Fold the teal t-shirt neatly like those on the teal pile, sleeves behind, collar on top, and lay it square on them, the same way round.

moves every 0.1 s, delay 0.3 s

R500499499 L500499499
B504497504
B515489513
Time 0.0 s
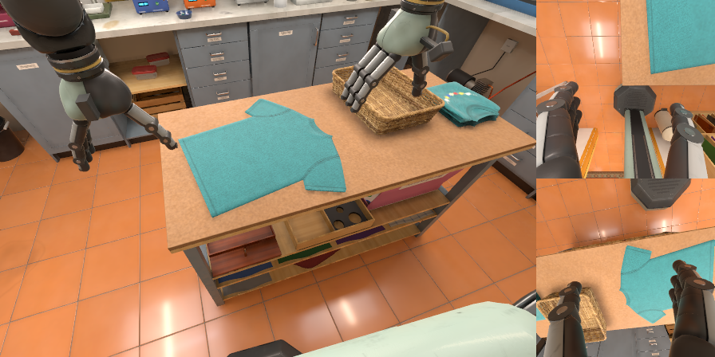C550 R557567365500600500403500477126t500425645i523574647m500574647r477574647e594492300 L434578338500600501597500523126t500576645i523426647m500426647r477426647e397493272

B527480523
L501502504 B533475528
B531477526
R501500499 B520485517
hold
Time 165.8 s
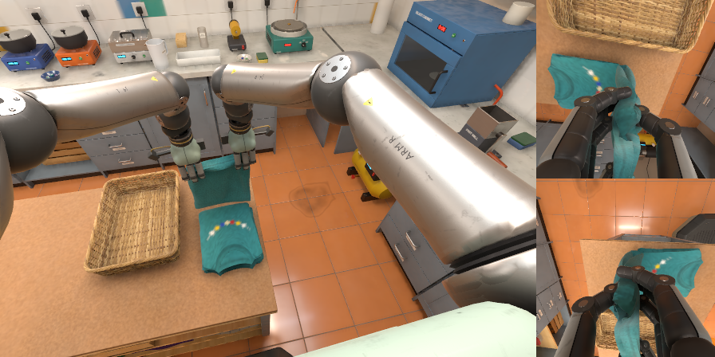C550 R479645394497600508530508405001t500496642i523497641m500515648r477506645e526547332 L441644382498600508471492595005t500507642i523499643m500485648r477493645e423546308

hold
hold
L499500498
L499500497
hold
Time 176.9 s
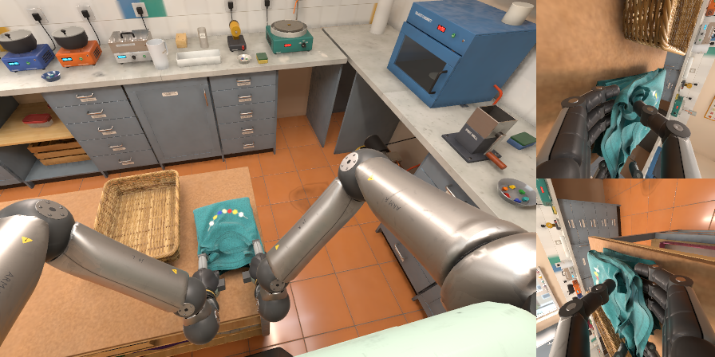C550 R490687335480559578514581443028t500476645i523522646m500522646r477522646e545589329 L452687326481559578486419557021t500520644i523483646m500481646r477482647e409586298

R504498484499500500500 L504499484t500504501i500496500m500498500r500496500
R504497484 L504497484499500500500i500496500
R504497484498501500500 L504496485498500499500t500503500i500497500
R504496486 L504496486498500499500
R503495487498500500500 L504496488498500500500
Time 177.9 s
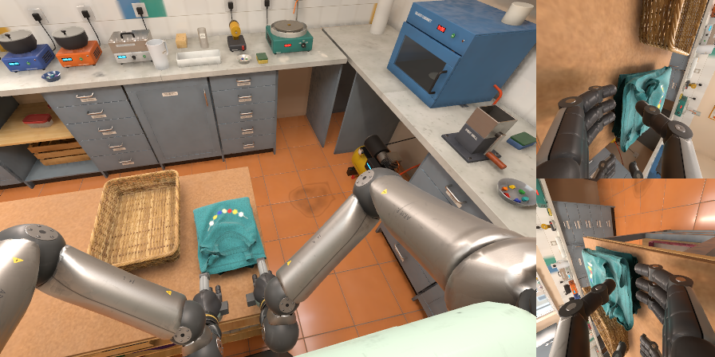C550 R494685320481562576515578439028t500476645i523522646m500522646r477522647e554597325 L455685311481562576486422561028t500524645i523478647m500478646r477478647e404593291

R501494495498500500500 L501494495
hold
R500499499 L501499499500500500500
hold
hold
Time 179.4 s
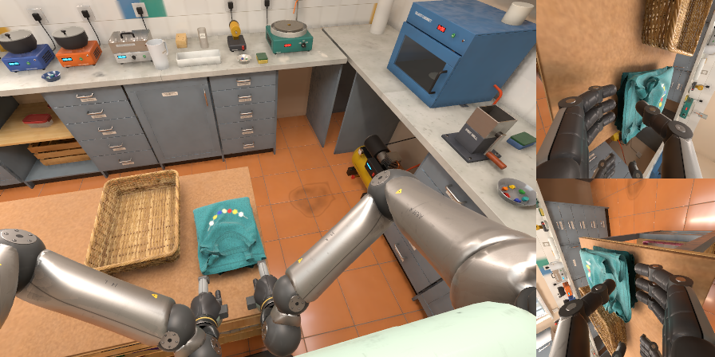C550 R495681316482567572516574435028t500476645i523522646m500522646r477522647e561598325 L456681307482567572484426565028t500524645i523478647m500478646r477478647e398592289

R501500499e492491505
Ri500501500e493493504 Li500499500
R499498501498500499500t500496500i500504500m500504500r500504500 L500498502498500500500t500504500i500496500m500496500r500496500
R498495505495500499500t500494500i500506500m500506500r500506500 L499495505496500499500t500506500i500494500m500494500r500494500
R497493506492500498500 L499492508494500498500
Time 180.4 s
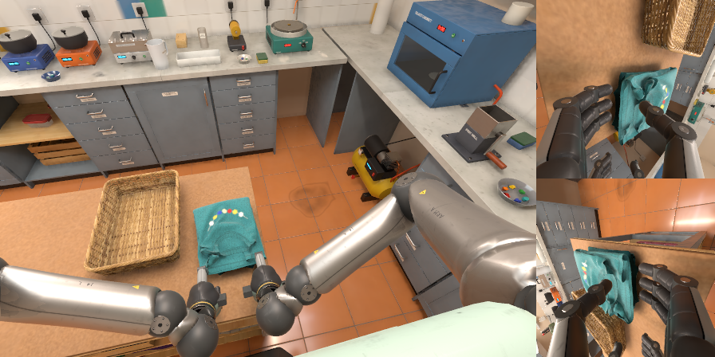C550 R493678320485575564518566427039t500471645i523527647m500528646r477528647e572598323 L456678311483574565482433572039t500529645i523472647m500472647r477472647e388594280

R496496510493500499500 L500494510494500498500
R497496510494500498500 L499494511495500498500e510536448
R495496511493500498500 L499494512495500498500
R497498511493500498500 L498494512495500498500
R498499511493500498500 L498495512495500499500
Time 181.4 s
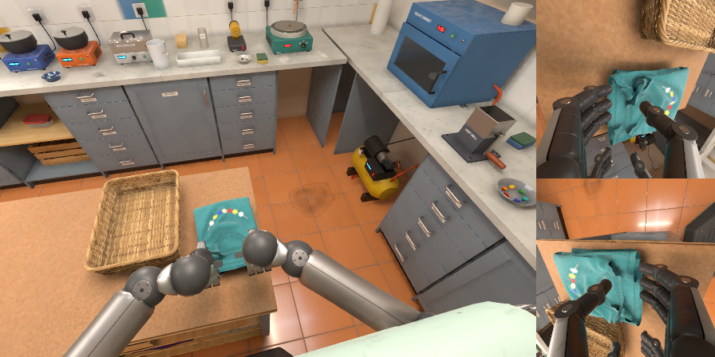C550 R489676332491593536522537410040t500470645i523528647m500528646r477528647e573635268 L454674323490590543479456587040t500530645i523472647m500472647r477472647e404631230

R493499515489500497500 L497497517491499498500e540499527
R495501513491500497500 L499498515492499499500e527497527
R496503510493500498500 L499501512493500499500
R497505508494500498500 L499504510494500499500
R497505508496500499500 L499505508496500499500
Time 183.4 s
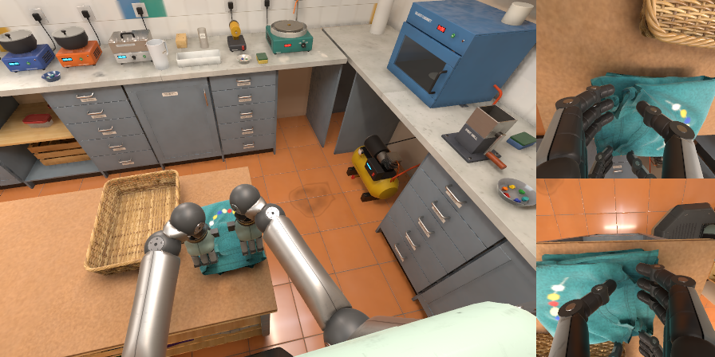C550 R485683344499600503524503403028t500478644i523523646m500524646r477523646e537635270 L451681335497599513477486596030t500523644i523477646m500476646r477477646e445637242

R501507498 L501508498m500499500
R501506498 L500506499
R501504498 L500504499
R500502498 L501502499
hold
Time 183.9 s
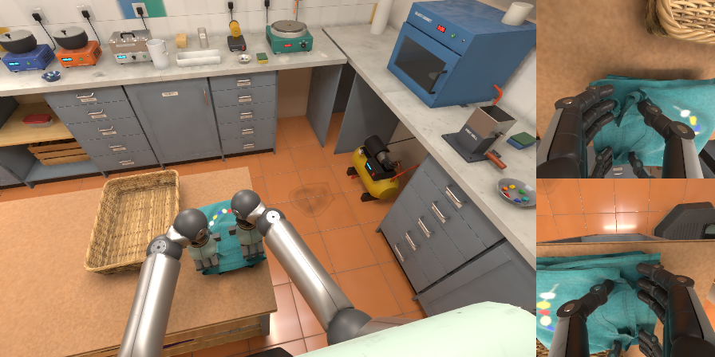C550 R485688343499600503524503403032t500475645i523524647m500524647r477524647e538635270 L451686335497599514477486596034t500526645i523475646m500475646r477476646e441637241

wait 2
Rt500503500i500495499m500496499r500495499 Lt500496500i500503500m500503500r500503500
Rt500505500i500494499m500494499r500494499 Lt500495500i500505500m500505500r500504500
Ri500494500m500494500r500494500 Lt500495500r500504500
Rt500505500i500495500r500495500 Lt500495500i500505500m500505500r500504500
Rt500505500i500495500m500496500r500495500 Lt500495500i500505500m500505500r500504500
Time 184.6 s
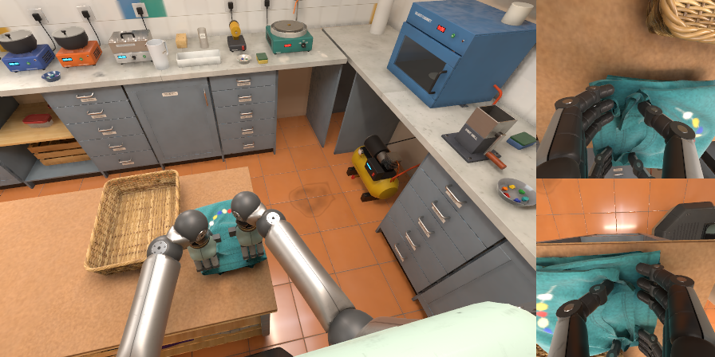C550 R485689343499600504524504403032t500474645i523523647m500524647r477523647e539635270 L451687335497599514477486596033t500526645i523476646m500475646r477476646e440637241

Rt500505500i500495500m500495500r500495500 Lt500495500r500504500
Rt500505500i500495500m500495500r500495500 Lt500495500i500505500m500505500r500504500
Rt500505500i500495500m500495500r500495500 Lt500495500i500505500m500505500r500504500
Rt500505500i500495500m500495500r500495500 Lt500495500i500505500m500505500r500504500
Rt500506500i500495500m500495500r500495500 Lt500495500i500505500m500505500r500504500
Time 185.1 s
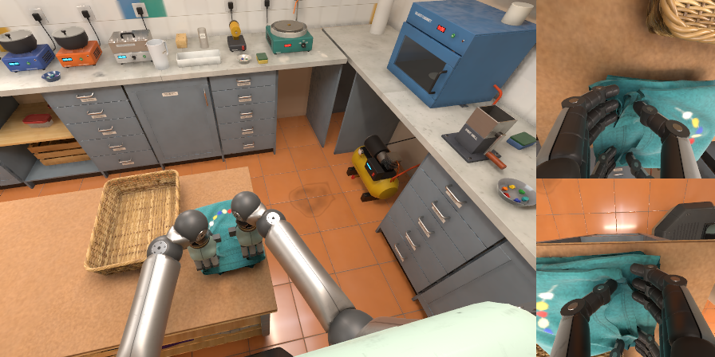C550 R485689343499600504524504403019t500479645i523515647m500516647r477515647e539635270 L451687335497599514477486596019t500519645i523483646m500482646r477482646e440637241

Rt500506500i500495500m500494500r500495500 Lt500495500i500505500m500505500r500505500
Rt500506500i500495500m500494500r500494500 Lt500495500i500505500m500505500r500505500
Rt500507500i500494500m500494500r500494500 Lt500494500i500505500m500505500r500505500
Rt500507499i500494499m500494499r500494499 Lt500494500i500505500m500505500r500505500
R501501499t500505499m500493499r500495499 Lt500494500i500505500m500506500r500505500
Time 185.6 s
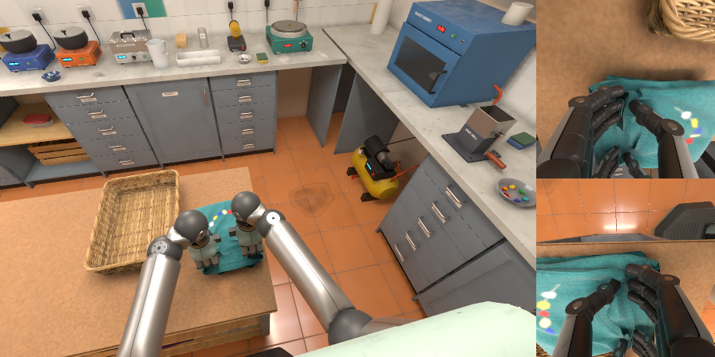C550 R485689343499600504524504403008t500484646i523508647m500510647r477508647e539635270 L451687335497599514477486596007t500513645i523490647m500489647r477487646e440637241

Rt500513495i500494498m500492497r500494498 Lt500493499i500505500m500507499r500505500
Rt500522488i500490495m500487494r500490495 Lt500497499i500505500m500504499r500505500
Rt500530482i500486493m500483491r500487493 Lr500506500
Lt500491496i500503499m500508497r500503499
Rt500526485i500493496 Lt500481490i500507496m500513494r500507496
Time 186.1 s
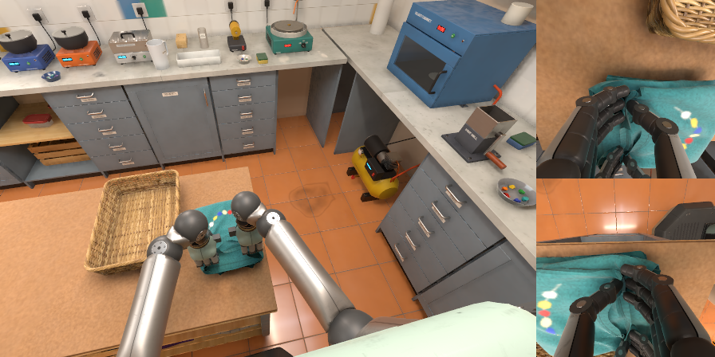C550 R485689343499600504524504403001t500487646i523502646m500506648r477501646e539636270 L451687335497599514477486596000t500509647i523496647m500491649r477494647e441637241

Rt500523486m500479490 Lt500472484i500511494m500518492r500511494
Rr500497499 Lt500470481i500511493m500520490r500512493
Lt500473483m500522490r500509495
R501500498 L500500498i500503498r500506497
Rm500477490 Lt500479486r500504498
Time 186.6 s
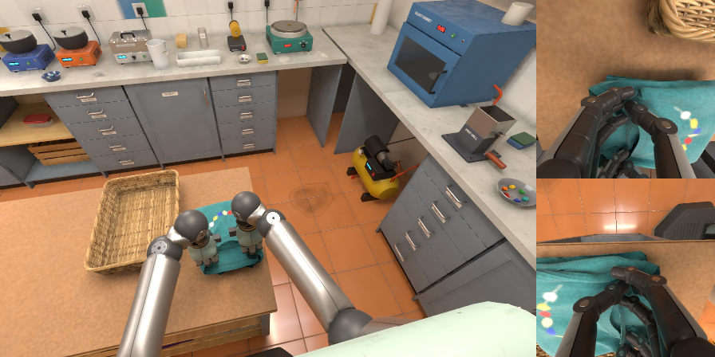C550 R485689343499600503524504403000t500496643i523489640m500511649r477491641e539635270 L451687335497599514477486596000t500506645i523504644m500490649r477501645e441637241

L500499497
R501500497 L501499497
hold
hold
R501501498 L500499498
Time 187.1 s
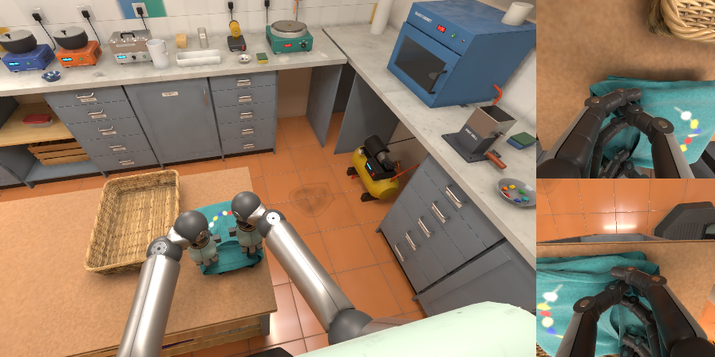C550 R485689343499600503524504403000t500496643i523489640m500511649r477491641e539636269 L451687334497599514477486596000t500499642i523511640m500486650r477507641e441637240

R501501497 L501499497
hold
L501499498
R501500497 L500500498
L500500498
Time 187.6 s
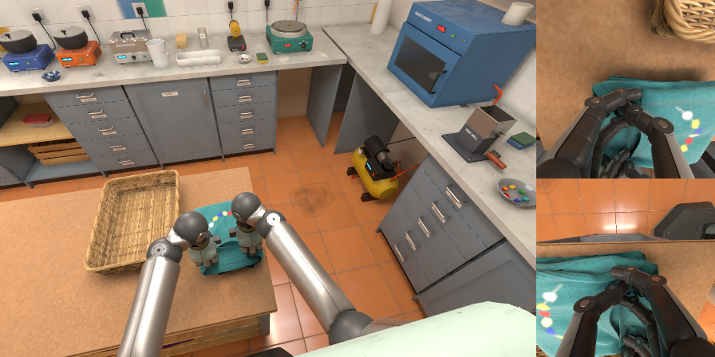C550 R485689342499600503524504403000t500497642i523489640m500511649r477491641e539636269 L452687333497599514477486596000t500499642i523511640m500486650r477507641e441638239

L501499498
R501501498 L501499498
hold
R501500498
hold
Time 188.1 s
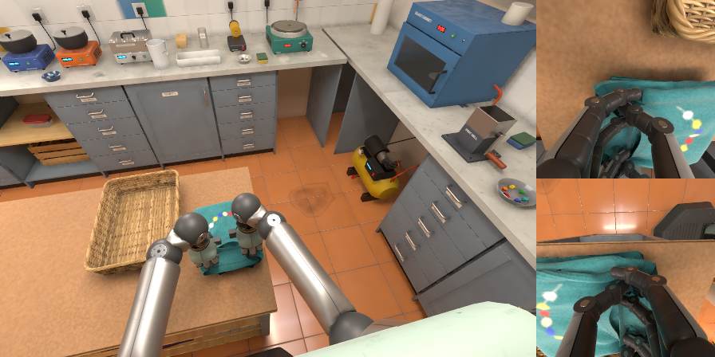C550 R485689342499600503524503403000t500497642i523489640m500511649r477491641e539636268 L452687333497599514477486596000t500499642i523511640m500486650r477507641e441638239

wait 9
R501499498501501501500 L500498497501500501500
R502497497502501501500 L501496496502500501500
R502496496504500501500 L501495495503500501500
R502496496505500501500 L501495495503500501500
R503496496505500501500 L500496495504500501500
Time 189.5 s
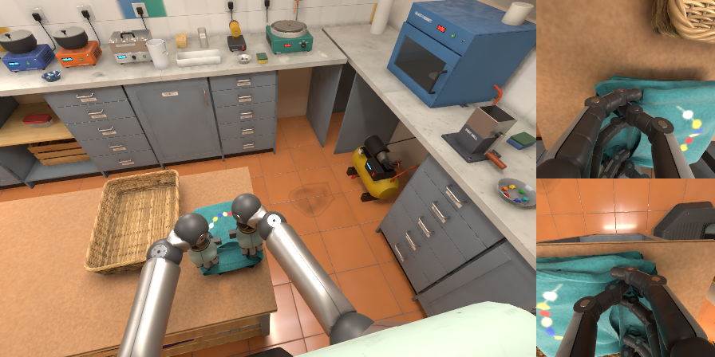C550 R485689341499600504524504403000t500497642i523489640m500511649r477490641e540636268 L452687332496599514477485596000t500499642i523511640m500486650r477507641e440638238

R502495496505500501500 L501496495505500501500
R502496495506500501500 L501497494505500501500
R502497494507500502500 L501498494505500501500
R503499494507500502500 L501499494506500501500
R503499494507500502500 L502499493507500501500
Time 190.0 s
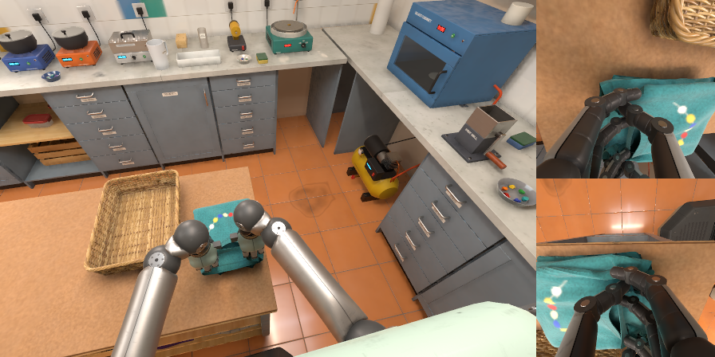C550 R486687340497599512524513404000t500497642i523489640m500512649r477490641e546637265 L452685331494598521477478595000t500499642i523511640m500486650r477507641e435638234

R503500495508500502500 L502499493507500501500
R503500494508500502500 L502500493506500502500
R502500494508500503500 L502500494506500502500
R502500494508500503500 L501501494506500501500
R503500495507500502500t500519488m500476489 L501501494506500501500
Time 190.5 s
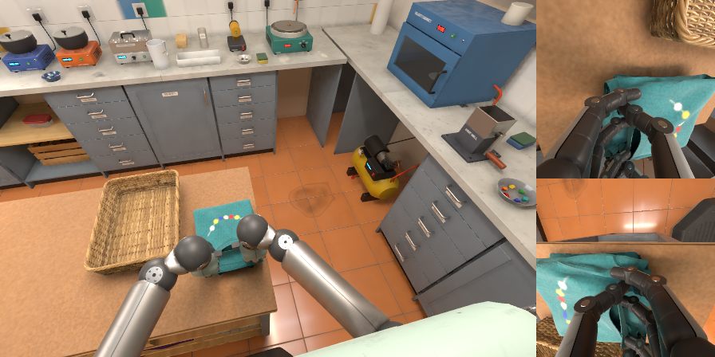C550 R487686338494596526523527406000t500498642i523489640m500512649r477490641e559638266 L453684328492594532477467592000t500498642i523511640m500486650r477507641e420637230

R503500495506500502500 L501501494505500500500
hold
R501500498
L501499498500500500500
hold
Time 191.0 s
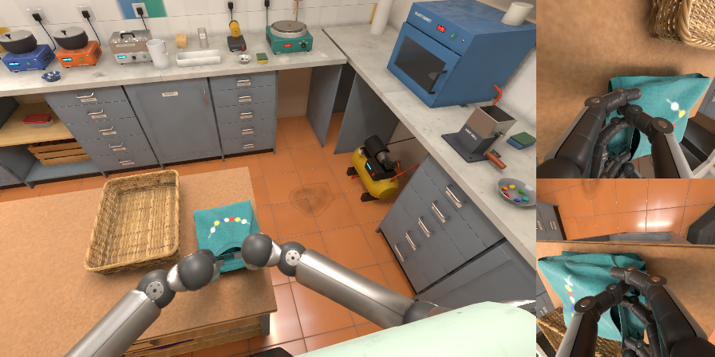C550 R488686335490592539522540411000t500498642i523489640m500512649r477490641e575633274 L453685325489590542478457587000t500498642i523511640m500486650r477507641e401629233

hold
hold
hold
Ri500500501m500476490 L500500499t500482488i500499501r500501499
R501500499501500500500t500509494i500508504m500485493r500506502 L500500499501500500500t500493494i500491503m500517492r500494501
R501501499502500500500t500492500i500520505m500499496r500519504 L500501499t500511501i500480506m500504496r500481505
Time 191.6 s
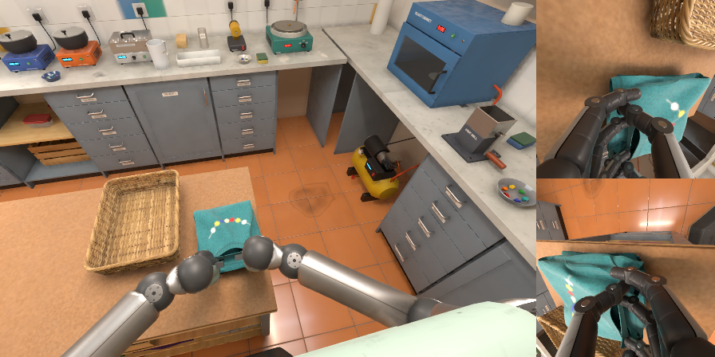C550 R488686335490591539522541411000t500498642i523489640m500512649r477490641e576633274 L453685325490590542478456587000t500498642i523511640m500486650r477507641e400629233

R501501499t500481503i500526505m500507497r500528505 L500501499501500501500t500522503i500474505m500495496r500479504
R501501499502500501500t500479503i500520503m500508497r500525503 L500500499501500501500t500524504i500479504m500494497r500477504
R501500498502500501500t500482503i500516502m500509499r500517502 L500500498502500500500t500520503i500485502m500492499r500486502
R501500498502500501500t500492501m500504500r500507500 L501501498t500509501m500496500r500493501
R500501498502500500500t500498501i500505501 L500501499502500501500t500503500
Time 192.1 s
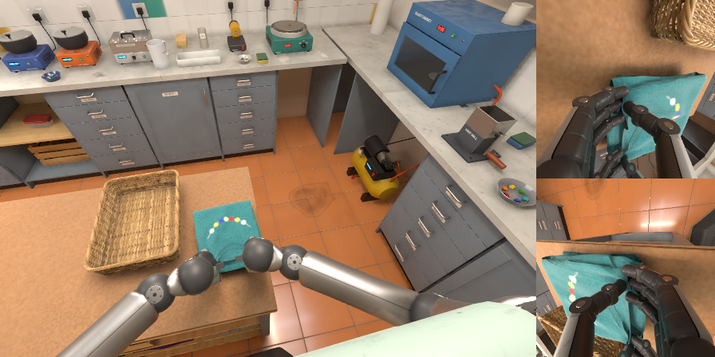C550 R488687335490591541522542412007t500489643i523508645m500514647r477510646e577632276 L453686325489589544479455587007t500510643i523491645m500485647r477490645e398628235

R500501499502500500500t500501500r500499500
R501501499t500501500 L500500499t500499500
R501501499501500501500r500500501 L501501499501500500500
hold
R501500499501500500500 L500500499
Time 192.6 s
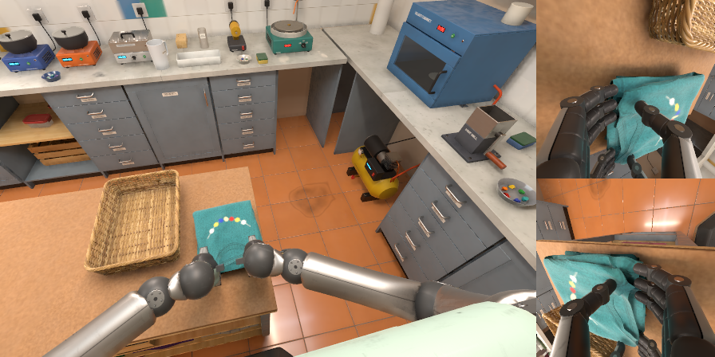C550 R488688334489589544521546414024t500478645i523520647m500520646r477520646e580630281 L453686325488588546479452585025t500522645i523480647m500480646r477480647e394624238

hold
hold
Rm500501501
Rr500502501
hold
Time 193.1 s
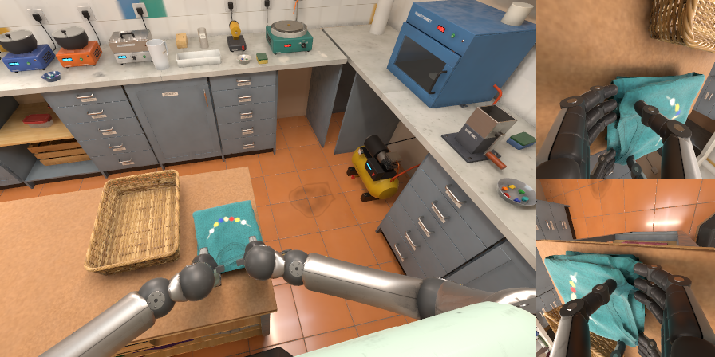C550 R489688334488588545521547414024t500478645i523520647m500520646r477519646e581629283 L453687325488588547479452585024t500522645i523480647m500480646r477480647e393623239

hold
hold
Rr500503500 L501500499
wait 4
R501500497502500500500r500503501 L501499496501500500500
R502500493503500500500 L502499493502500500500
R503499491503500501500m500501500 L502499492503500501500
R503499490503500501500r500500501 L502499490503500501500
R503499490504500501500r500499500 L502499490503501500500
R504499488504500501500r500498500 L502500488503501501500
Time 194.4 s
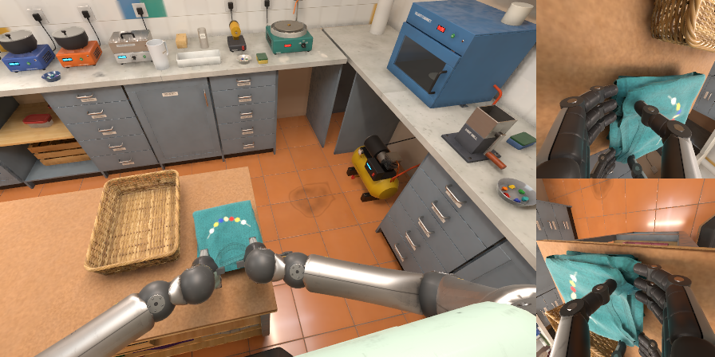C550 R489688333489587547521549415024t500478645i523520647m500520647r477521647e583627286 L454687323488587548479450584024t500522645i523480647m500480646r477480647e390622241

R504499487504500501500m500499500e500484524 L504499487504500501500
R505499487504500501500e496483526 L503499487504500501500
R505499487505500501500e491480530 L503499486504500501500
R506498486505500501500e485479531 L502499485504500501500
R505497485504500501500 L502498485504500501500
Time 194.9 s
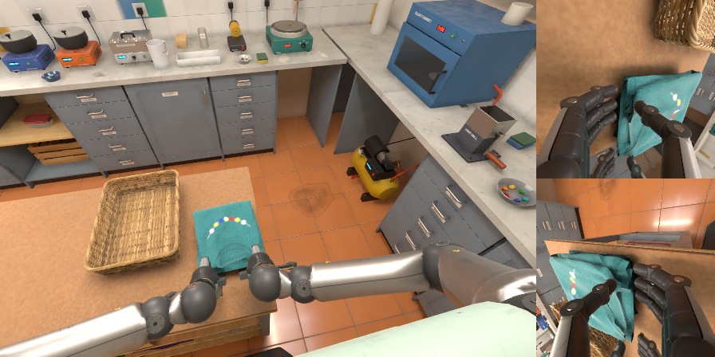C550 R490688327487584553520555419025t500478645i523520647m500521647r477521647e585618299 L455686318487583554480445581024t500522645i523480647m500480646r477480647e383612252

R506496487504500501500 L501498485504500501500
R505495488504500501500 L501496486504500501500
R505494489504500501500 L501495487503500502500
R505493489504500500500 L501494488503500502500
R505492490503500500500 L500494489503499501500
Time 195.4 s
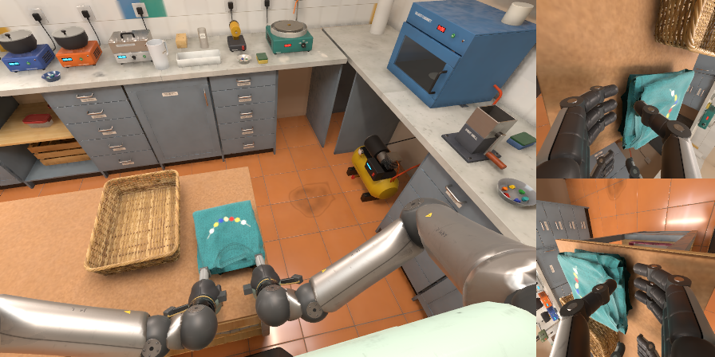C550 R493686321485578560518562424024t500478645i523520647m500520647r477520647e576606316 L455685311486578561481437576024t500522645i523480647m500480646r477480647e386598274

R504491490503500500500 L501493490502499501500e510490513
R503491492503500500500 L501493491502500501500e502492505
R502492493502500500500e489490506 L500492493502500501500
R502493494502500500500e500494503 L500493494501500501500
Re503497501 L501496496
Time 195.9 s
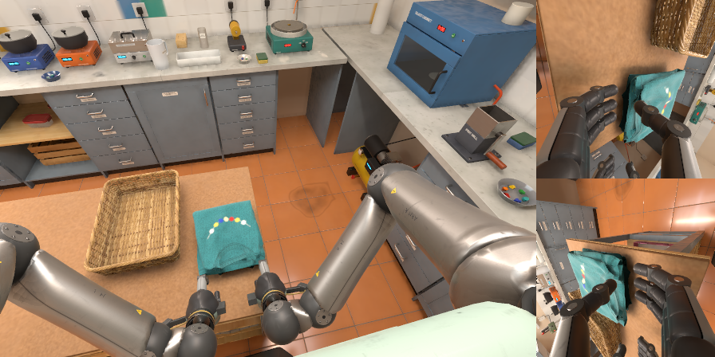C550 R495683316483574565517567428024t500478645i523520647m500520647r477520647e558594327 L456682306484574565482433572024t500522645i523480647m500480646r477480647e397588290

R501498498
hold
hold
hold
L500499499
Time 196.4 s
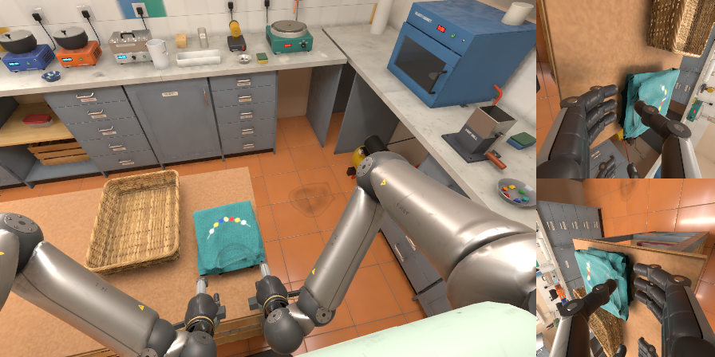C550 R496680314483572568517570430024t500478645i523520647m500520647r477520647e554590329 L456680304483572567483431570024t500522645i523480647m500480646r477480647e399586293

L500499499501500500500
L499499499
hold
hold
hold
R502496499t500497500i500503500m500504500r500503500 L499497497499500500500t500504500i500496500m500497500r500497500e491501494
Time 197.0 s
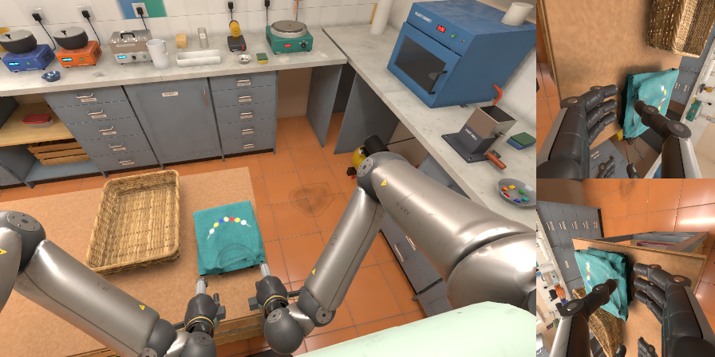C550 R496680314483572568517570430024t500478645i523520647m500520647r477520647e554590329 L456680304483572568483430570024t500522645i523480647m500480646r477480647e400586293

R505494498499500500500t500494500i500507500m500507500r500506500 L498494496t500507500i500493500m500493500r500493500e487500492
R506492497t500490500i500510500m500510500r500510500 L496492495499500500500t500510500i500490500m500490500r500490500
R507491497498500500500t500489500i500511500m500511500r500511500e518497500 L496490495499500499500t500511500i500489500m500489500r500488500
R507490497498500499500t500488500i500512500m500512500r500512500e522498500 L495489494498500499500t500512500i500488500m500488500r500488500
R509489497498500499500t500487500i500512500m500512500r500512500e520497500 L495489494t500513500i500488500m500488500r500488500e482497489
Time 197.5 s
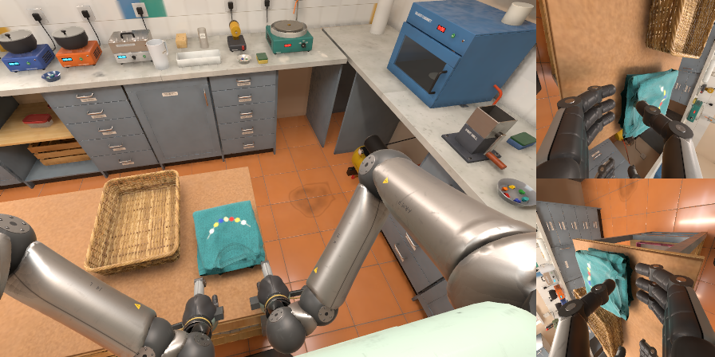C550 R497678314483572567517569430031t500475645i523524647m500524647r477524647e555589330 L455678303483573567483431570032t500526645i523476647m500476646r477476647e397585292

R509488497t500487500i500512500m500512500r500512500e520496500 L494489493498500500500t500513500i500488500m500488500r500488500e480498486
R509488497498500500500t500487500i500512500m500512500r500512500 L494488493498500500500t500513500i500488500m500488500r500488500e480499484
R509487496t500487500i500512500m500512500r500512500e525497497 L494486493498500499500t500513500i500488500m500488500r500488500e479498482
R510487496498500499500t500489500i500510500m500510500r500510500e527499495 L493486492498500499500t500511500i500490500m500490500r500490500e478498480
R511486496498500499500e529500494 L493486492498500500500e478500478
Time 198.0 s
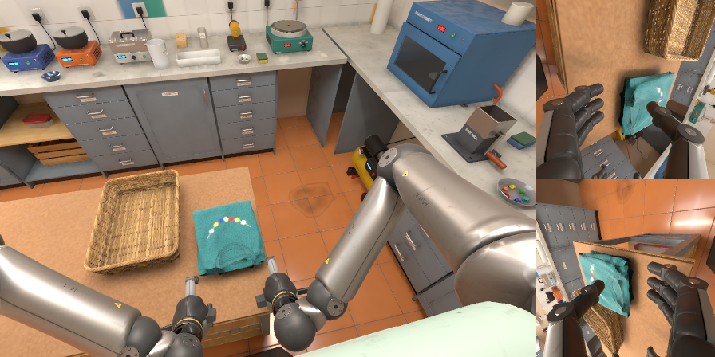C550 R501673313484575564518566427065t500458645i523541647m500541647r477541647e564586330 L452672300484575564482434573066t500542645i523459647m500459647r477459647e389583288

R511486496497501500500r500503499e530500492 L493486492498500500500e479501476
R510487496e529501490 L494487492498500499500e479502474
R510487496498500499500e529503488 L493487492498500499500e480502473
R509487497498500499500e529504487 L493487492498500500500e483501475
R509488497498500500500e528504486 L496487493498500499500e485502475
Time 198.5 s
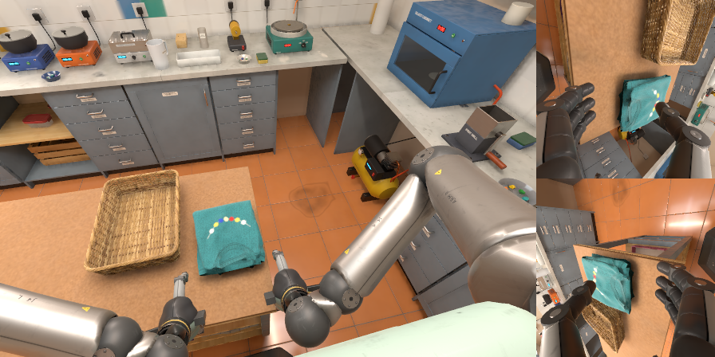C550 R507665311485578561518563424088t500446645i523552647m500552647r477552647e578585328 L448665296485578561482437576089t500554645i523448647m500447647r477447647e378582277

R509489497498500500500e524502487 L501489494498500498500e486516461
R508489497e521502488 L496491495499500500500e486526445
R507490497499500499500e517501490 L492494496e491517459
R507491497499500499500e514499492 L494497498
R504495498499500500500
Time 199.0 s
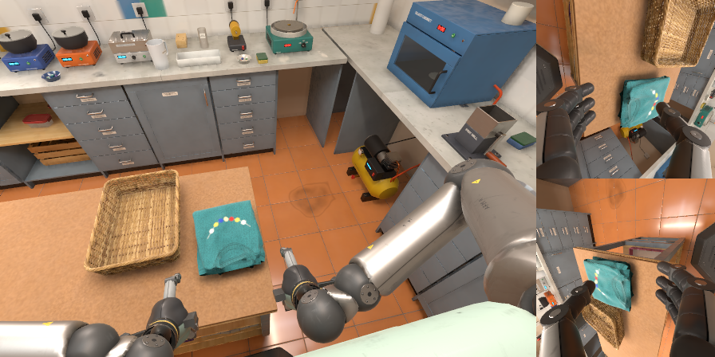C550 R512659310486580558519559422089t500446645i523553647m500552647r477553646e592587321 L446659293487581557480441579090t500554645i523447647m500447647r477447647e368586260

R502498500
hold
hold
hold
hold
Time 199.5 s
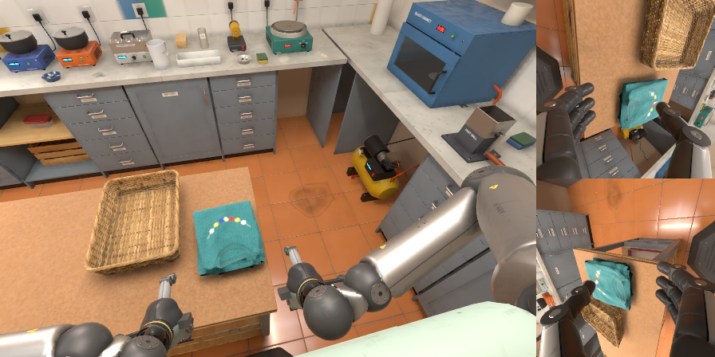C550 R514656309486582556519558421089t500446645i523553647m500552647r477553646e598587317 L444658293486581557481441578090t500554645i523447647m500447647r477447647e366590250

R500500498
L501500498
hold
L500500499
hold
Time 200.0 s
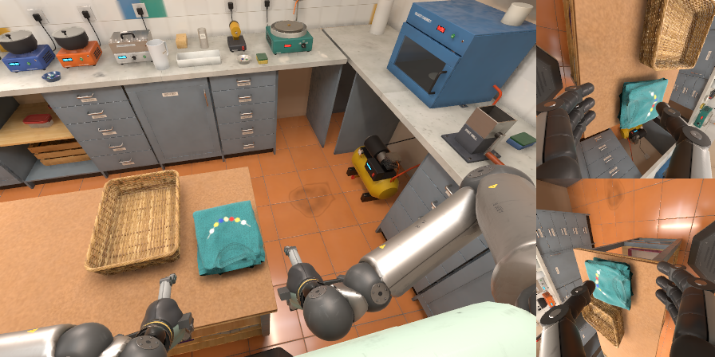C550 R514656309486581556519558421089t500446645i523553647m500552647r477553646e598587318 L444658293486581557481441578090t500554645i523447647m500447647r477447647e366590251

hold
hold
hold
hold
hold
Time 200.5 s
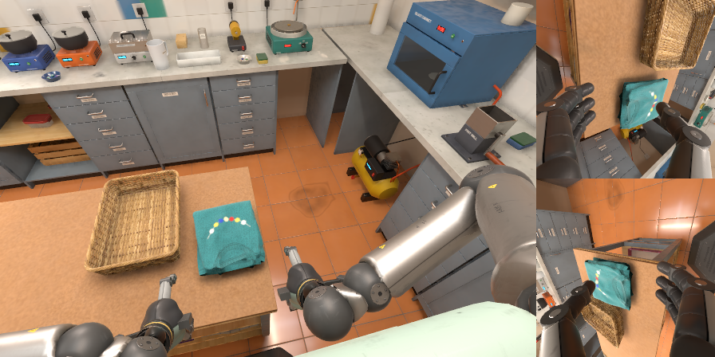C550 R514656309486581556519558421089t500446645i523553647m500552647r477553646e598587318 L444658293486581557481441578090t500554645i523447647m500447647r477447647e366590251

hold
hold
hold
hold
hold
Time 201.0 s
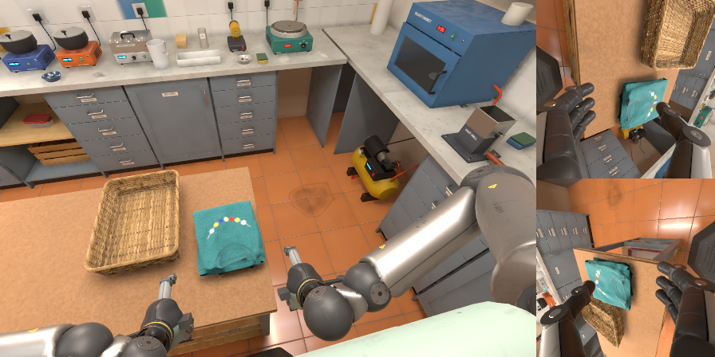C550 R514656309486581556519558421089t500446645i523553647m500552647r477553646e598587318 L444658293486581557481441578090t500554645i523447647m500447647r477447647e366590251

done
